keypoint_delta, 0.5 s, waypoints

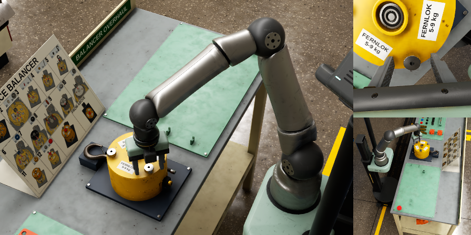R -93 1167 870, 0 100 0, 96 0 26, 61. Camera 2236, -1 74 67, 100 1 0

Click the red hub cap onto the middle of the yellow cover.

R535464563501499498501499500
